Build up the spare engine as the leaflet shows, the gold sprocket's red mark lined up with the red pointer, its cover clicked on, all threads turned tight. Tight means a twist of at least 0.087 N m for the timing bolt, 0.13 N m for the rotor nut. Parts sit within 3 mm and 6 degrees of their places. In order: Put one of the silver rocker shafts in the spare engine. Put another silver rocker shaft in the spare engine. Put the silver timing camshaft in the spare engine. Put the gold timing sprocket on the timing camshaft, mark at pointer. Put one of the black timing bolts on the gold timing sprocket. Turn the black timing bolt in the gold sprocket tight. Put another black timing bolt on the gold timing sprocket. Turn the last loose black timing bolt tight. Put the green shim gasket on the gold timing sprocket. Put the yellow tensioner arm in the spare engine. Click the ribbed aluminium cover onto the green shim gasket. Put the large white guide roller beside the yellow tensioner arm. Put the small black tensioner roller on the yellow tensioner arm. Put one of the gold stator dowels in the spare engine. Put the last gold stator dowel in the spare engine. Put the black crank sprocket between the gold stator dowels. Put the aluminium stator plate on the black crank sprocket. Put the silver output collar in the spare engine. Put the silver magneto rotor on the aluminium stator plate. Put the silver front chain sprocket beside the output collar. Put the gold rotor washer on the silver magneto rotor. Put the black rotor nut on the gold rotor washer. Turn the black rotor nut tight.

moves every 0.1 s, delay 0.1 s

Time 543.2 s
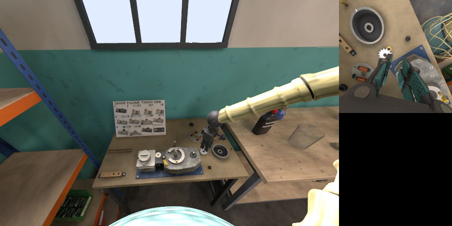C538 R565658364499600500427499432026e642521314

R553515519500510499500e524516483
R553514519500510499500e522516484
R553514519500510499500e520516485
R553514518500510499500e518516487
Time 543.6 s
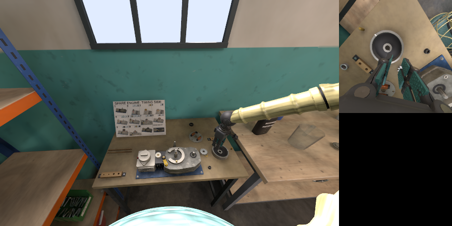C538 R588665372499600500417499444026e652529306

R552515518500510499500e516517489
R551514518501509499500e514516490
R543511515501507499500e510513493
R532508511500506499500e507510496
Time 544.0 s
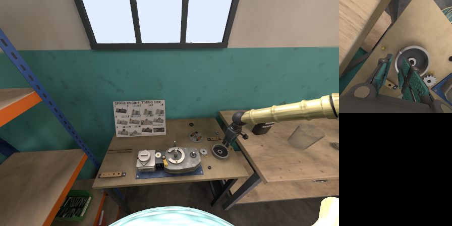C538 R610671380499600500410499456026e659536301

R516504506e502506500
hold
hold
R499499499
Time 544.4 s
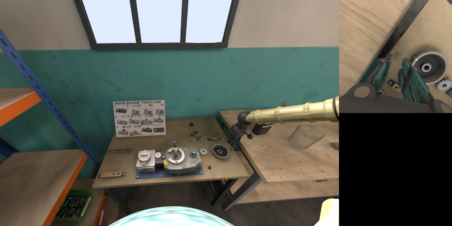C538 R616673382499600500409499459026e660538301

R499501499
R499511500
R499521500
R499522500e496509512
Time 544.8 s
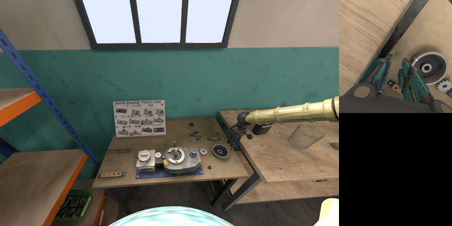C538 R616676382500600500409500459026e658539304

R499518500e497507509
R500510499e499506505
Re500502501
hold
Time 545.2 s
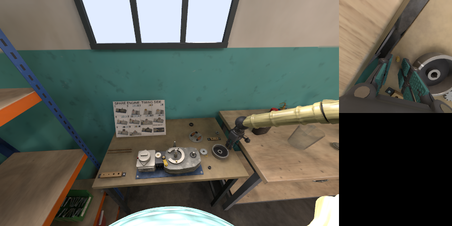C538 R616683382500600500409500459026e658541306

R499499500501500499474
hold
R499499500500500500500
hold
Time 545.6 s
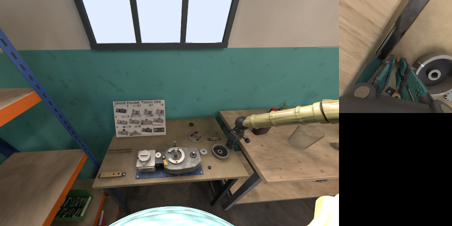C538 R616683382500600500409501459009e657541306

hold
hold
R499486499500501500500e504496492
R498472499500502500500e505489486
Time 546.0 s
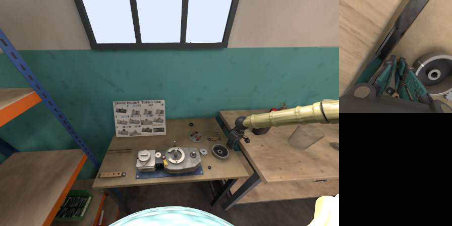C538 R616682382500600500409500459008e658540305

R489461498500506500500e500481487
R477458497499510500500e494476492
R464463496499512499500e487474501
R455473495499512500500e482476510
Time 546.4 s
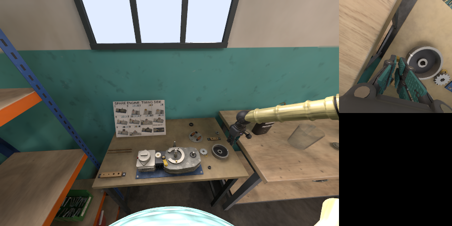C538 R609666381500600501405500470008e656531301

R450482494500512500500e476476517
R448487493500512500500e473478521
R447491493500512501500e470480523
R447493493500512501500e468482524
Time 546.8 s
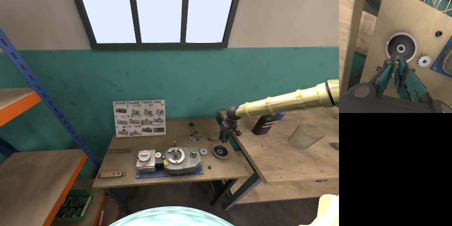C538 R588659378501600501401501488008e644520310

R446496493500512501500e466485526
R447498493500512501500e464486526
R447499492500512501500e461487526
R447499493500512501500e459488525
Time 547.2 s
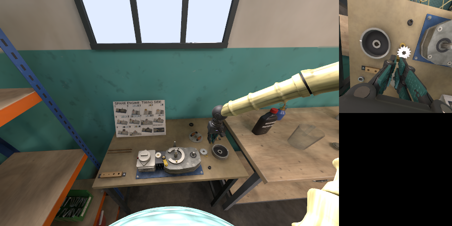C538 R566657375501600500400501506008e628513321

R446500493500512501500e456489525
R446500493500512501500e455490524
R446499493500512501500e454491522
R447500492500512501500e453492520
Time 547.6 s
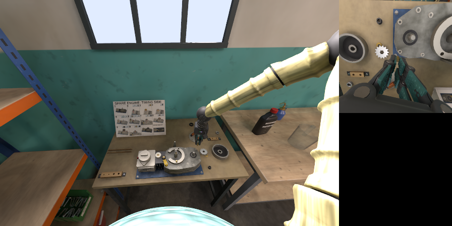C538 R543657372501600501403501524008e607508332

R447500493500512500500e451493518
R449500493500512500500
R461505495499509501500
R477509497500505501500
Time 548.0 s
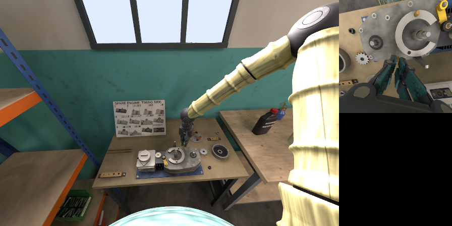C538 R521658369501600500409501541008e587506339

R491506499500502501500
hold
hold
hold
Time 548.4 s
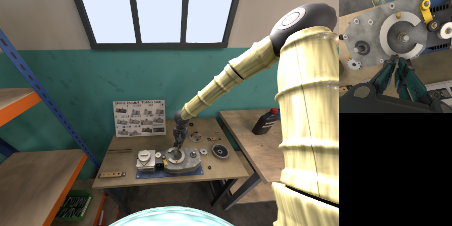C538 R517660369501600500410501544008e584506340

R499501500
R500503500
R502504499500500501500
R501505499e504504502
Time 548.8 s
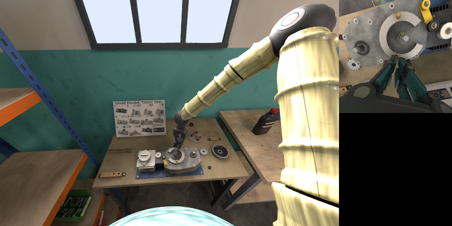C538 R517661368500600500410500543008e584507340

R500505500e501504503
R500506500e498503503
R500506500e497503503
R499505500e497503503
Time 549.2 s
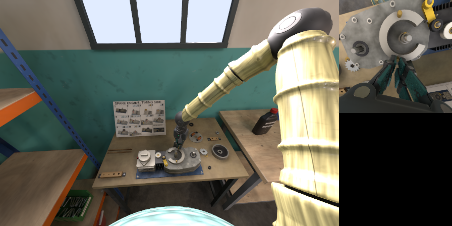C538 R518663368500600500410500544008e583508342

R500504500e497502502
R500503500e498501501
Re498501501
hold
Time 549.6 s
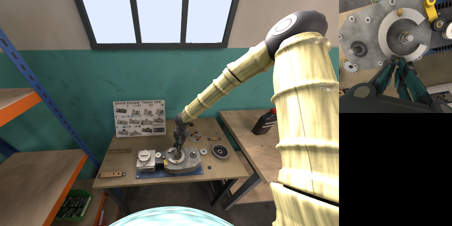C538 R518664369500600500410500544008e583509342

hold
R500501500500500500510
R500500500501500500508
hold
hold
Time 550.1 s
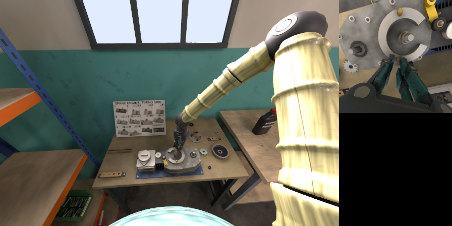C538 R517664368499600500410499543017e583509342

hold
hold
hold
hold
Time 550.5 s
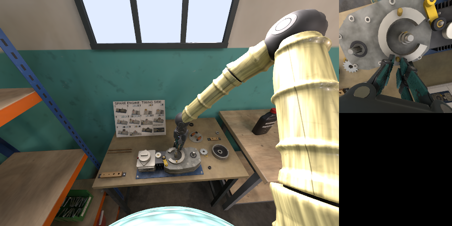C538 R518664368499600500410499543017e582508342

R499486499
R500471499e516488486
R500458500e523483480
R501455502499498500500e525484478
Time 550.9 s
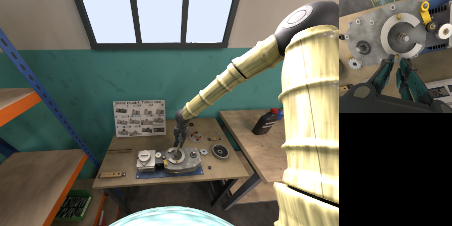C538 R518653368499600501410499544017e588503337

R507472517499488500500e528501490
R514494533500477499537e530521504
R519510542500472499500e528533513
R520516543500471500500
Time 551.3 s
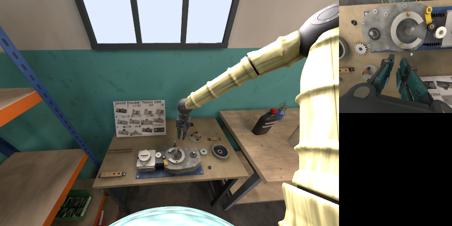C538 R523648380500600500401500516017e600509336

R519516541500470500500
R518516541501470500500e517535513
R518518542501470500500e515534512
R519518542501470500500e511533512
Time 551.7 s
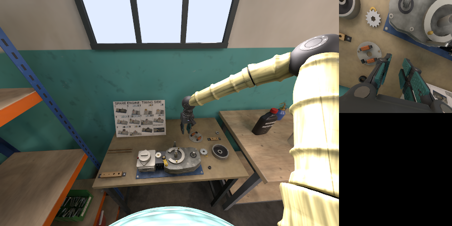C538 R531655398500600499404499472053e608524342

R518518542501470500500e508533512
R518517541501470499500e506532511
R518517541501470499500e504532511
R518517542501470500500e502531511
